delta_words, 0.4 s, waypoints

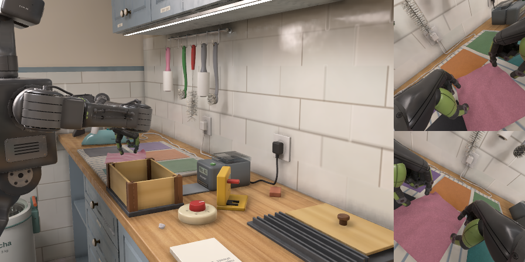R -281 345 1533, -5 98 20, 93 -3 38, 24, tips 15 20 124, 15 74 126, 7 43 74, -10 40 66, -21 39 59. L -312 344 1669, 4 97 -23, -99 1 -13, 27, tips 15 -17 124, 15 -76 125, 6 -44 74, -10 -40 66, -22 -39 60. Base. Camera 406, 0 17 99, 100 1 0

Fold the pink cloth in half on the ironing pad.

R left 10 down 4 away 1 tipaway 1 cw 13 tipleft 2 open 3t500499500i500502500m500500499r500500500l500500501 L down 19 near 1 tipaway 0 close 1t500500500i500500500m501500500r500500500l500500500 B500500500
